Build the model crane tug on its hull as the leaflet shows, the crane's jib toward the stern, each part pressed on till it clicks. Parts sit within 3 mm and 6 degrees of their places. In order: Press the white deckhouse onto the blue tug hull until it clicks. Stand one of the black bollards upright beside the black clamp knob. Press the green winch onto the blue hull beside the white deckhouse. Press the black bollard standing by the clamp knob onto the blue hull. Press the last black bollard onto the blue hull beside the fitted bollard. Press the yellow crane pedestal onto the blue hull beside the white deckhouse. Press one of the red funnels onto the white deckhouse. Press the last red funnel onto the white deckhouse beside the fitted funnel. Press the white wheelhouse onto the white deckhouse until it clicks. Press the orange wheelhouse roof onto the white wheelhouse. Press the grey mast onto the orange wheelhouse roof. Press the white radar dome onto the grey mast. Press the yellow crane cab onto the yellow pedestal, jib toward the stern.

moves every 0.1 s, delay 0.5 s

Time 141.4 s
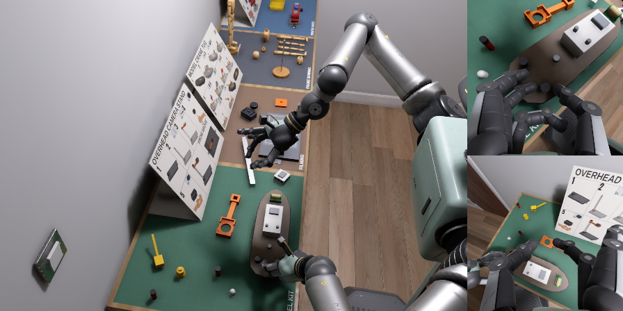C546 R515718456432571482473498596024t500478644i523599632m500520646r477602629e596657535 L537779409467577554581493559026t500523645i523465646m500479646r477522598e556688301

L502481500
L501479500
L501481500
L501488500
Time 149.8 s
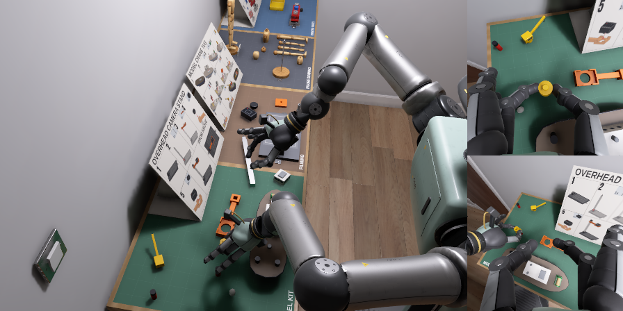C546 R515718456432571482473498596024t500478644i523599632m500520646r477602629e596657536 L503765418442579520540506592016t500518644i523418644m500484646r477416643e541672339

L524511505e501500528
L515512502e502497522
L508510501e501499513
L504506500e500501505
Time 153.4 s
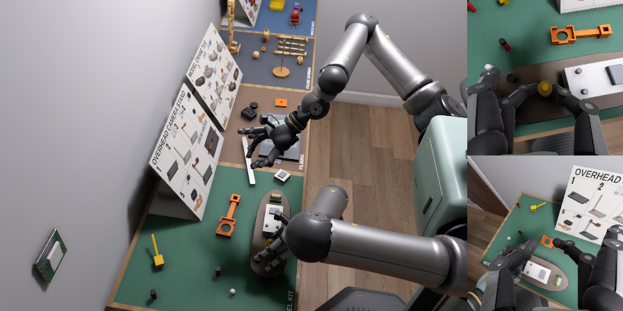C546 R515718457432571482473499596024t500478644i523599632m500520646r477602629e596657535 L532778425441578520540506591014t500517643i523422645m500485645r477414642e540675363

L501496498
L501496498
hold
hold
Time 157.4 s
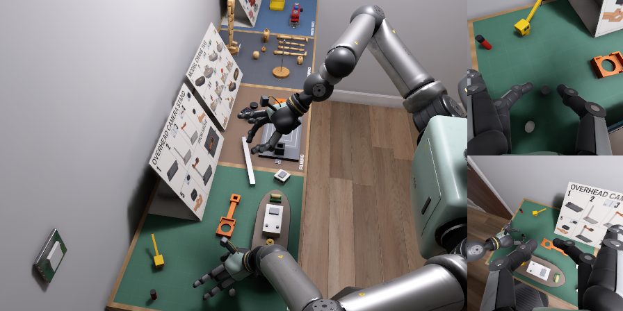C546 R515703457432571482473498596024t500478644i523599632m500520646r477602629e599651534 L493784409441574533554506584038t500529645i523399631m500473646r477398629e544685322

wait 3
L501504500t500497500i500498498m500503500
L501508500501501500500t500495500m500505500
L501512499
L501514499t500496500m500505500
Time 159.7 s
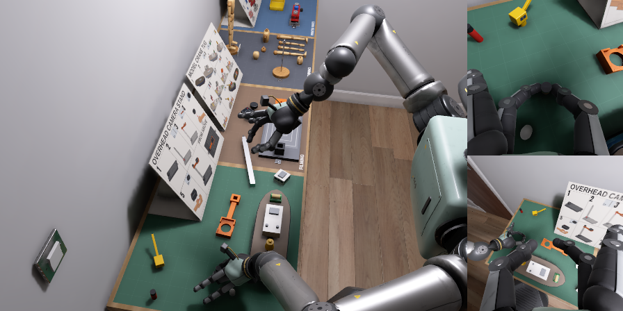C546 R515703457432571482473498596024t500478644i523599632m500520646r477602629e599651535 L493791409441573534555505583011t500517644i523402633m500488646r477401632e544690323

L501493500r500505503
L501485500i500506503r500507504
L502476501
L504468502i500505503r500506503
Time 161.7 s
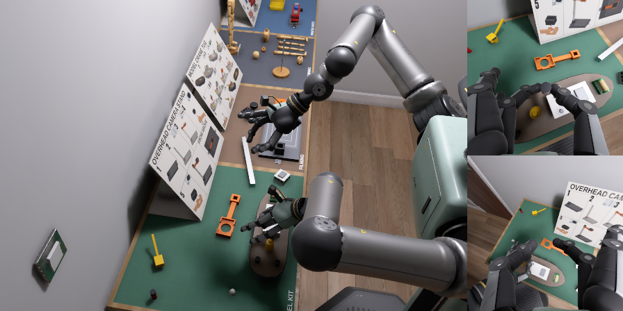C546 R515703457432571482473498596024t500478644i523599632m500520646r477602629e599651535 L528762438441574533555506583011t500517644i523422645m500488646r477422645e541667358

hold
hold
L501501499501500500500
L501504498
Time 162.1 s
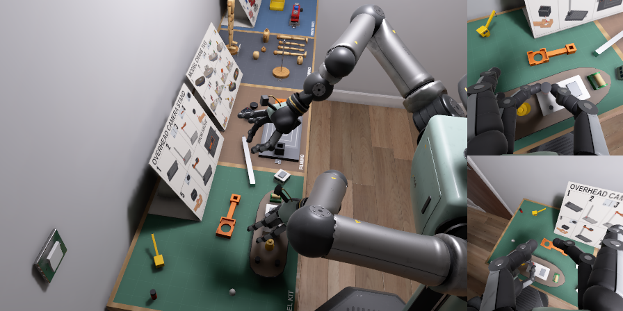C546 R515703457432571482473498596024t500478644i523599632m500520646r477602629e599651535 L530766440441573533555506583011t500517644i523422645m500488646r477422645e541670363

L501505498
L500504499
L501504499
L501504499
hold
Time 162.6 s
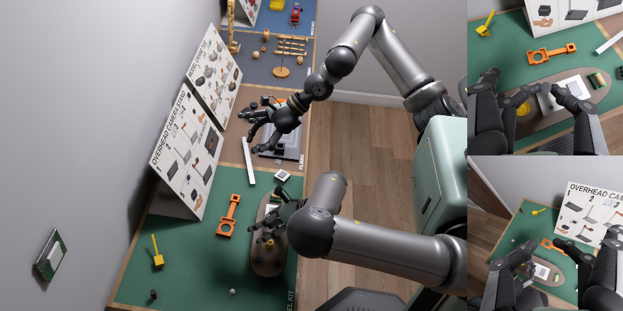C546 R515703457432571482473499596024t500478644i523599632m500520646r477602629e599651535 L530767440441573534555506583011t500517644i523422645m500488646r477422645e540671362

hold
hold
L501501499t500479489i500497499m500530483r500497499
L501503499t500467480i500496498m500545466
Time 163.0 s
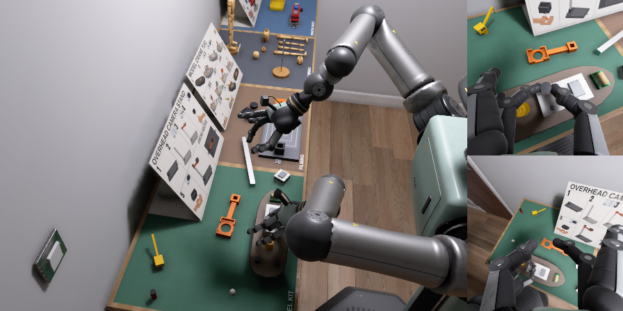C546 R515703457432571482473499596024t500478644i523599632m500520646r477602629e599651535 L530769440441573534555505583011t500517644i523422645m500488646r477422645e540673362

L501504499t500464476i500498499m500549459r500498499
L501505499i500501500m500549458r500501500
L501507498i500502501r500502501
L501508498t500466478i500502501m500550458r500502501
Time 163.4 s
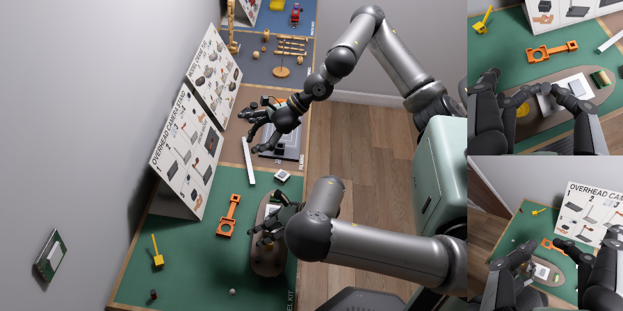C546 R515703457432571482473498596024t500478644i523599632m500520646r477602629e599651535 L530770440441573534555505583010t500516644i523422645m500488646r477422645e540673362

L501510498
L501512498
L501514497
L500516497
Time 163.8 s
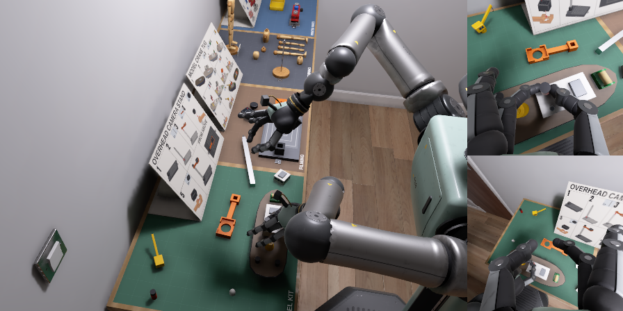C546 R516703457431571482473498596024t500478644i523599632m500520646r477602629e599651535 L530771440440573534555505584008t500514642i523421644m500487645r477421644e540675362

L500500498499500499500
hold
L500501499
hold
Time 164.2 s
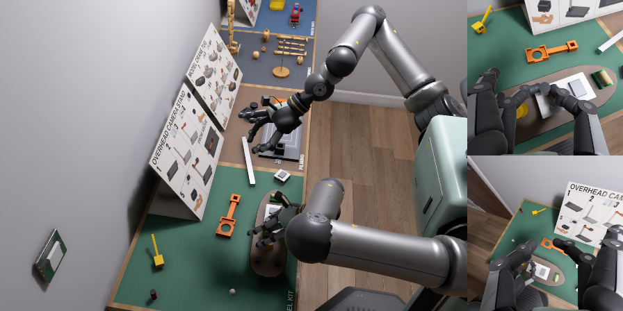C546 R516703457431570482473498596024t500478644i523599632m500520646r477602629e599651535 L530771440440572535555505584008t500514642i523422645m500487645r477422645e540675363

hold
hold
L501498498500500499500
L501496498
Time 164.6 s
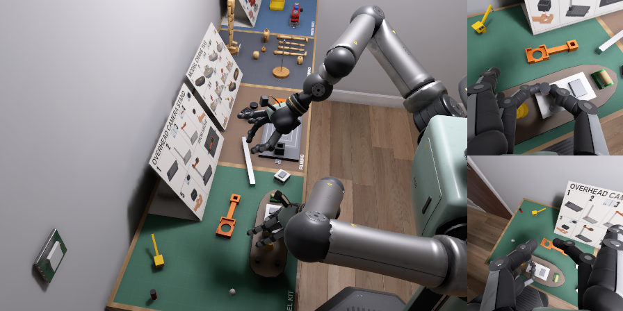C546 R515703457432571482473499596024t500478644i523599632m500520646r477602629e599651535 L530771440440573534555506583008t500514642i523422645m500488645r477422645e540675363

L501496498
R502499498 L501496498
hold
hold
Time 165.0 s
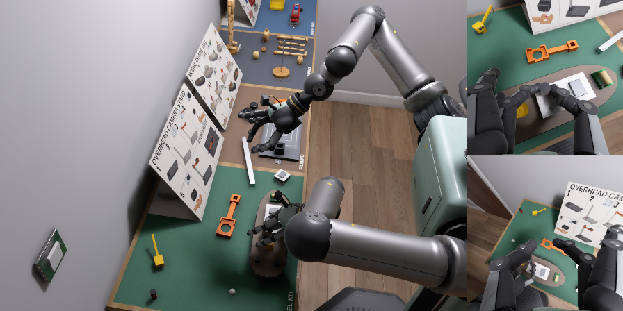C546 R515703457432571482473499596024t500478644i523599632m500520646r477602629e599651535 L530771440441573534555506583009t500514643i523422645m500488645r477422645e540675363

L501497498t500473485m500541471
Lt500490496m500516493
Lt500501500m500500501
hold
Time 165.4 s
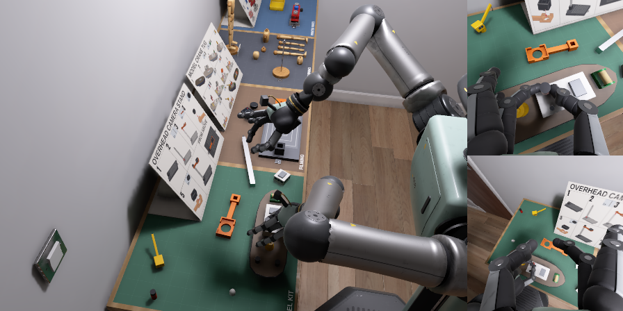C546 R515703457432571482473499596024t500478644i523599632m500520646r477602629e599651535 L530770440441573534555506583009t500514643i523422645m500488645r477422645e540674363

L501494499t500500499m500500499
L501489499t500500499m500500499
L501482499t500501499m500498499
L501478499t500505500i500492496m500492499r500492496
L501484499t500507501i500486492m500492500r500485491
Lt500506502i500486492r500484490
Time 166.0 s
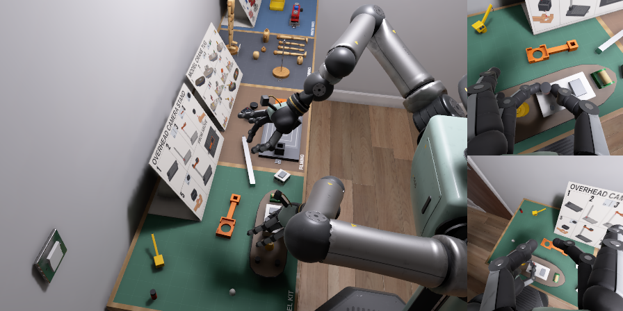C546 R515703457432571482473498596024t500478644i523599632m500520646r477602629e599651535 L530769440441573534555505584014t500518644i523422645m500486647r477422645e540674362

Lt500503502i500487491m500497501r500485490
Lt500501501i500489492r500489492
Li500491493
Lr500496496
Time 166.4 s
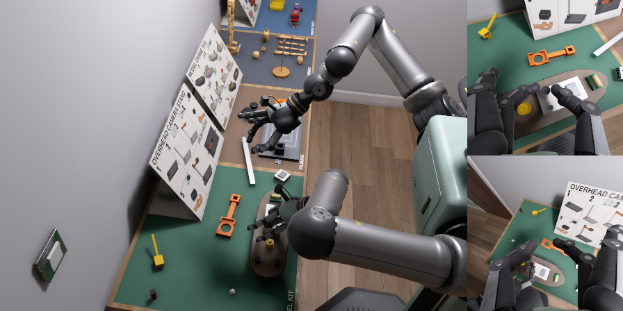C546 R515703457432571482473498596024t500478644i523599632m500520646r477602629e599651535 L530762439441573534555506583022t500521643i523416642m500481646r477415642e541668361

L499495497t500504500i500496497m500496500r500497498
L493488494t500505500m500495500
L482484489501499500500
L471486482500498500500
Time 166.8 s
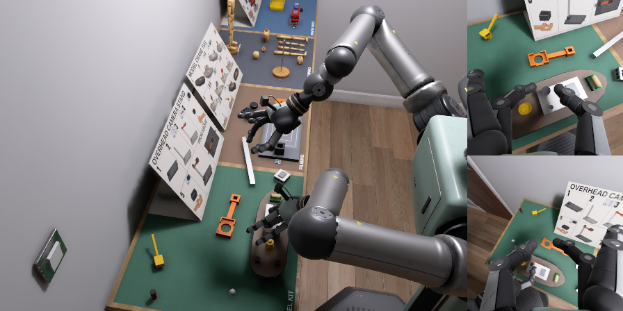C546 R515703457432571482473499596024t500478644i523599632m500520646r477602629e599651535 L530762439441573534555505584029t500524645i523401632m500478646r477400632e541668361

L461489476500498500500
L453492471500497500500e504501454
L449495469500497500500e506502456
L447496468500497500500
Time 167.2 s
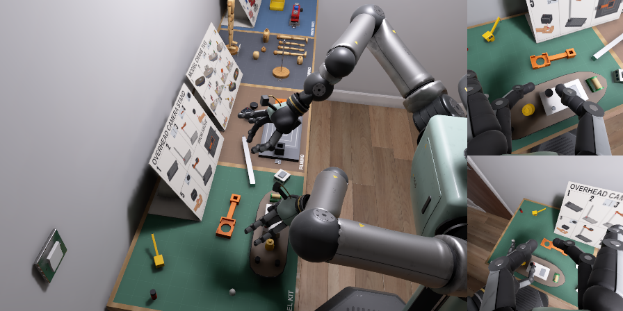C546 R515703457432571482473499596024t500478644i523599632m500520646r477602629e599651535 L526758437441573534554505584036t500528645i523397629m500474647r477397629e541666355

L446498467500497500500
L447501468500497500500
L447503468500496500500
L447505468500496501500
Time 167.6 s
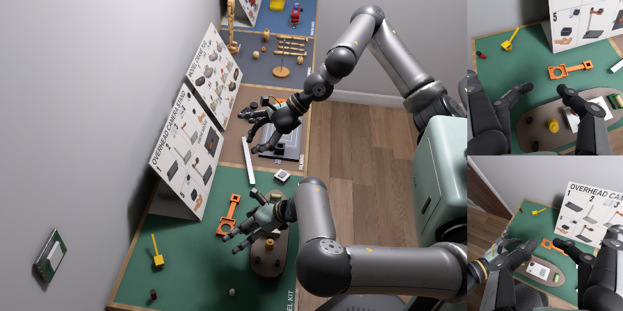C546 R515703457432571482473498596024t500478644i523599632m500520646r477602629e599651535 L506755426440573531551505586038t500529645i523397629m500473647r477397629e543666337

L448508469500497501500
L449513469500497500500
L451519470500497500500
L456525474500497501500
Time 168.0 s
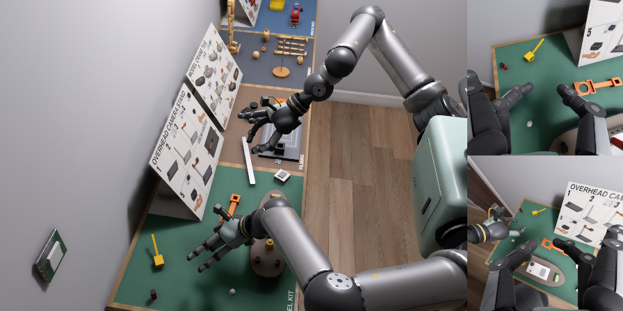C546 R515703457432571482473498596024t500478644i523599632m500520646r477602629e599651535 L482755412439574528546505588038t500529645i523397629m500473647r477397629e546670325

L465529479
L476533485500499501500
L485532491
L492530495500499500500
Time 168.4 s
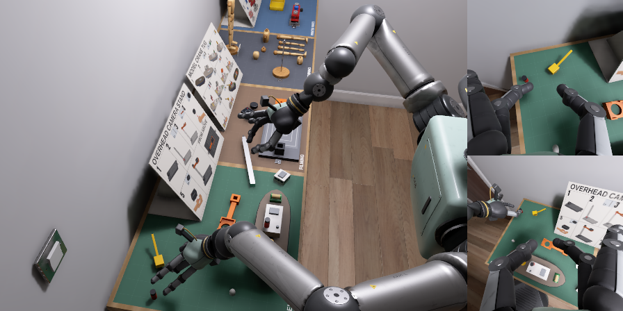C546 R515703457432571482473498596024t500478644i523599632m500520646r477602629e599651535 L459761398437574525542505590038t500529645i523397629m500473647r477397629e545676323

L497523498
L500517499
L501510500
hold
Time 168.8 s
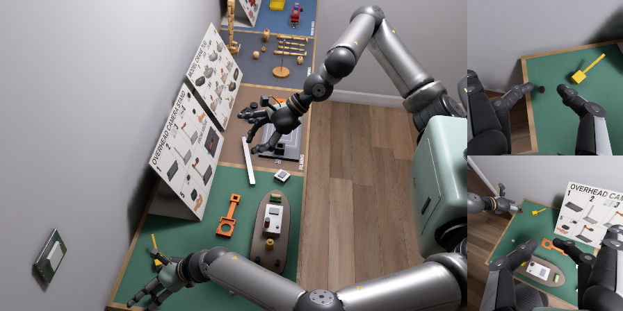C546 R515703457432571482473498596024t500478644i523599632m500520646r477602629e599651535 L447776391437574524541506591038t500529645i523397629m500473647r477397629e542686328

hold
hold
hold
hold
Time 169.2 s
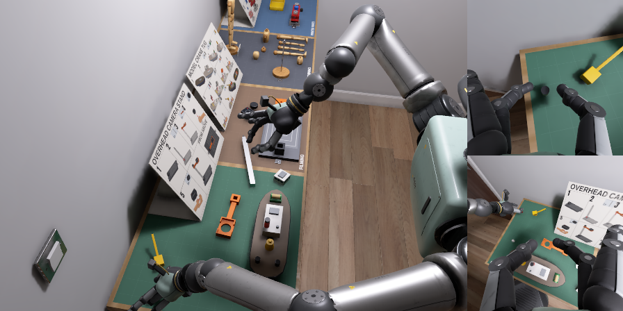C546 R515703457432571482473498596024t500478644i523599632m500520646r477602629e599651535 L446784390437574523540505591038t500529645i523397629m500473647r477397629e542692330

L501503500t500498500m500502500
L501508500500500501500t500495500m500505500
L501513500
L501514499t500495500m500505500
L501511500t500495500m500505500
L501507500t500495500m500505500
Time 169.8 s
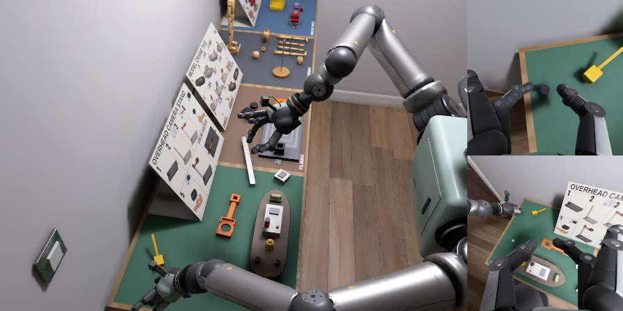C546 R515703457432571482473498596024t500478644i523599632m500520646r477602629e599651535 L446784390436574523540505592038t500529645i523397629m500473647r477397629e542692330

Lt500495500m500505500
Lt500495500m500505500
Lt500495500m500505500
Lt500495500m500505500
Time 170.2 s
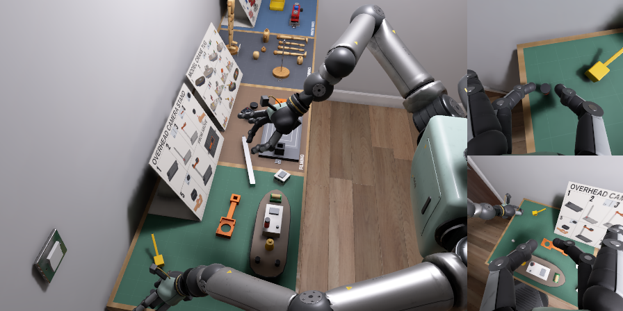C546 R515703457432571482473498596024t500478644i523599632m500520646r477602629e599651535 L445790390436573523540506592028t500524645i523397629m500478647r477397629e541696332

Lt500495500m500505500
Lt500498499m500505498
Lt500493497i500503503m500512495r500503502
Lt500489495i500507506m500519491r500506505
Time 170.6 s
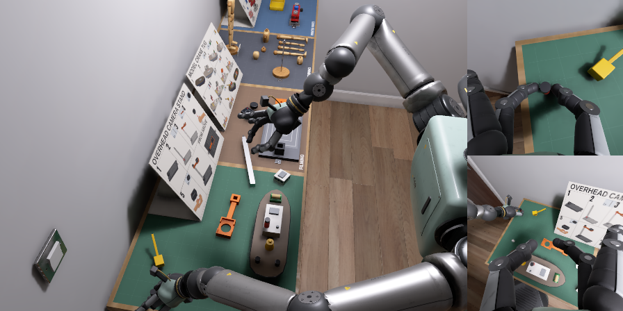C546 R515703457432571482473498596024t500478644i523599632m500520646r477602629e599651535 L445791390436573523540506592016t500518645i523397629m500484647r477397629e541697332

Lt500488495i500508506r500506505
Lt500487495i500507506m500519492r500506505
Li500506505r500506505
Lt500488495i500507504r500507505
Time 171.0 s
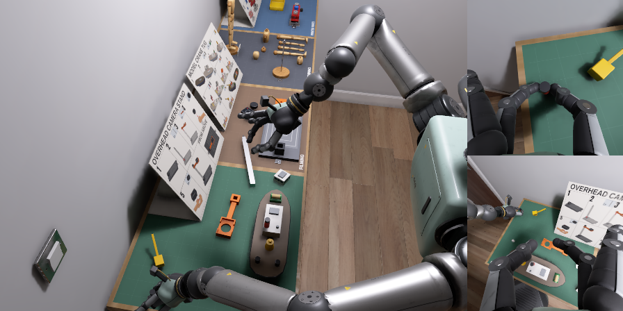C546 R515703457432571482473498596024t500478644i523599632m500520646r477602629e599651535 L445791390436573523540506592013t500517645i523398629m500486647r477398630e541697332

Lr500507505
L501498500
L502491500m500519491r500505503
L504483500e500487498
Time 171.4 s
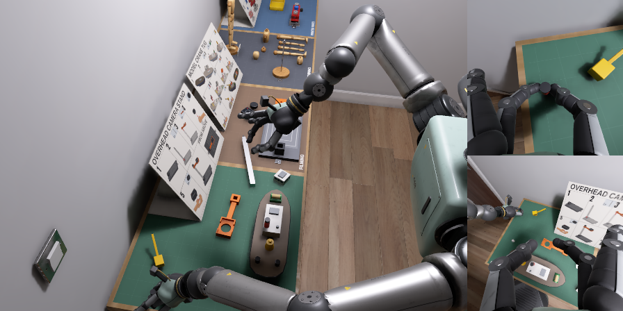C546 R515703457432571482473498596024t500478644i523599632m500520646r477602629e599651535 L445791390436573523540506592011t500516644i523405636m500487646r477404635e541697332

L508473501
L515466503r500502501
L527462505r500503501
L539461508
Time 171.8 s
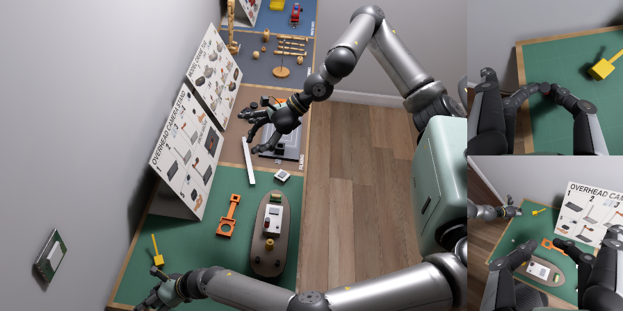C546 R515703457432571482473498596024t500478644i523599632m500520646r477602629e599651535 L446791390436573523540506592011t500515644i523416643m500486646r477411640e541696331

L549466511r500503501
L554472514r500504502
L557478516
L559482518
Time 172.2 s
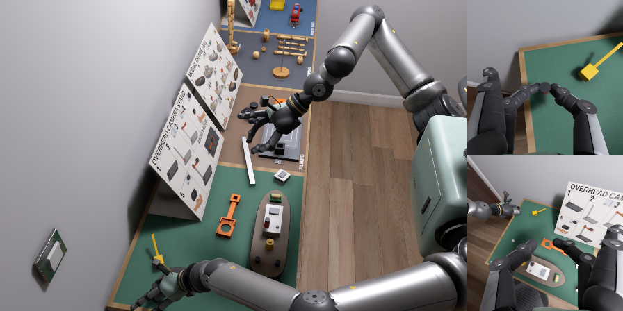C546 R515703457432571482473498596024t500478644i523599632m500520646r477602629e599651535 L452777392436573523540506592011t500515644i523416643m500486646r477416642e543685325

L560486520e500486506
L561489522e496486516
L561492524e492488526
L560494527e489490536
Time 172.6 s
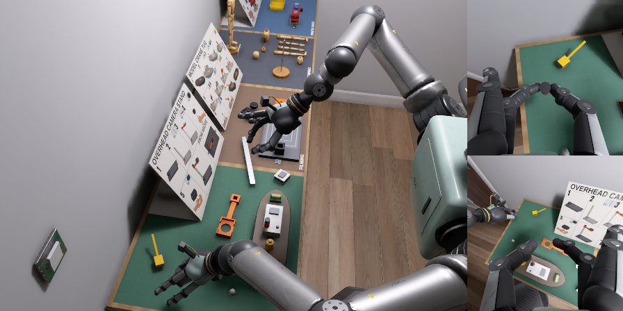C546 R515703457432571482473498596024t500478644i523599632m500520646r477602629e599651535 L471765396435573523540506592011t500515644i523416643m500486646r477419644e548676317

L558495530e488487549
L557498532e489486566
L553499535e494484577
L548501537e506472587
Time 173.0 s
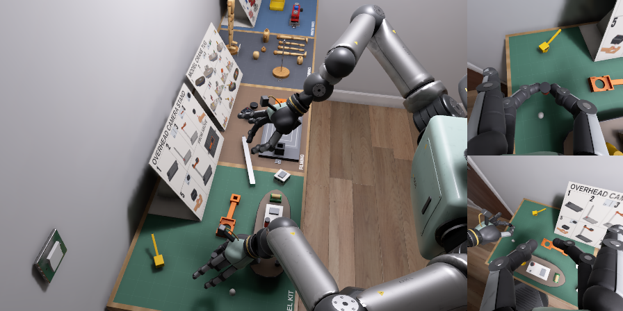C546 R515703457432571482473498596024t500478644i523599632m500520646r477602629e599651535 L497760405436573523540506591011t500515644i523416643m500486646r477421645e547670322

L539503536e517470584
L532506534e523477575
L522509528e518493553
L514512523e510506536
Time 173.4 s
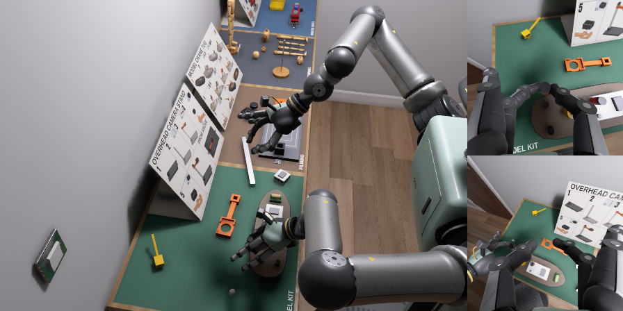C546 R515703457432571482473498596024t500478644i523599632m500520646r477602629e599651535 L521758418436573524540506591011t500515644i523416643m500486646r477421645e542664349

L507513514
L503512506501500500500
L502507502
hold
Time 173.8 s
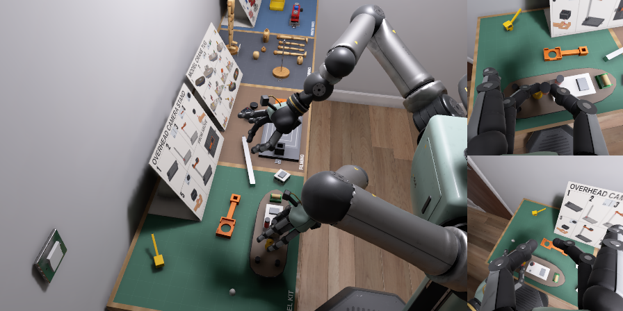C546 R515703458432571482473499596024t500478644i523599632m500520646r477602629e599651535 L536760433435573523540507591011t500515644i523416643m500486646r477421645e550654381

hold
hold
L500503497
L499506495
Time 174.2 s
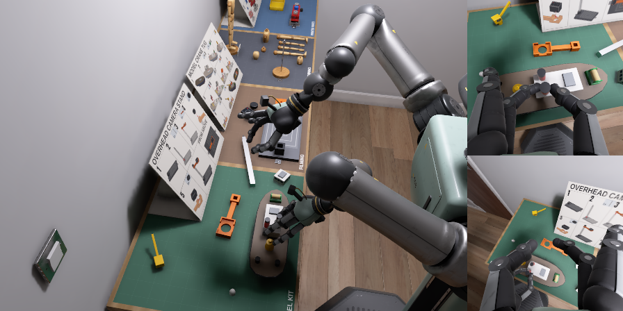C546 R515703457432571482473498596024t500478644i523599632m500520646r477602629e599651535 L539766439435573523539506592011t500515644i523416643m500486646r477421645e551659388

L499504496
hold
hold
hold
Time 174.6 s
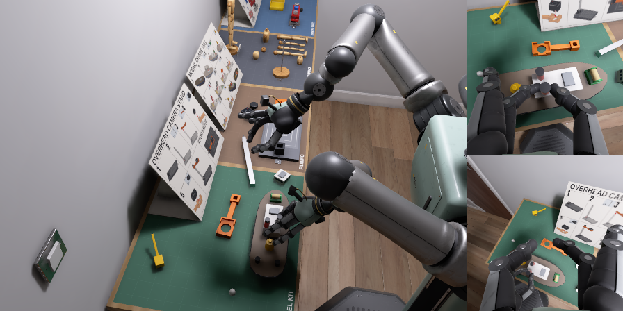C546 R515703457432571482473499596024t500478644i523599632m500520646r477602629e599651535 L539766439435573523540506592011t500515644i523416643m500486646r477421645e551659388

L501501499
L501504499
L501505499
L500504499
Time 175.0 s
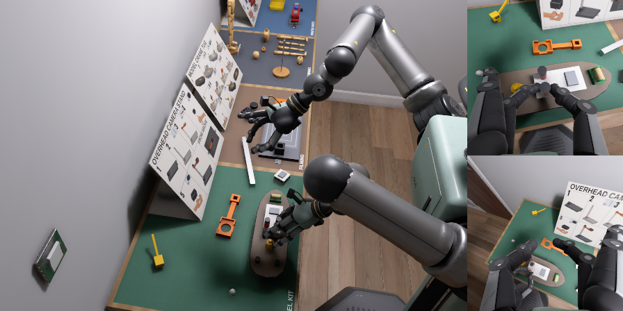C546 R515703457432571482473499596024t500478644i523599632m500520646r477602629e599651535 L538768438435573523540506592011t500515644i523416643m500486646r477421645e550660388

hold
hold
hold
L501500499t500479490i500493495m500532482r500498499
L501503499t500467480m500547464r500497498
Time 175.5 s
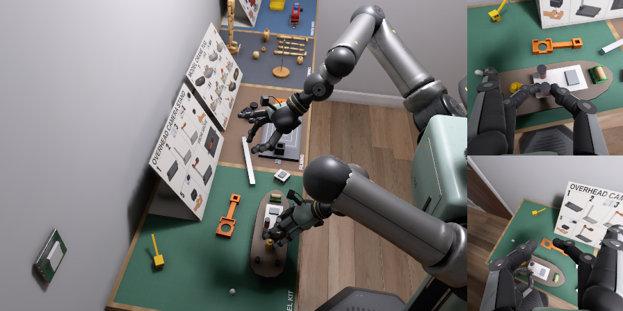C546 R515703457432571482473499596024t500478644i523599632m500520646r477602629e599651535 L538769438435573523540506592011t500515644i523416643m500486646r477421645e550662388

L501505499t500463475i500494496m500551456r500499499
L501505499r500501500
L502507498t500465476i500496497r500502501
L502508498499500499500t500466477r500502501
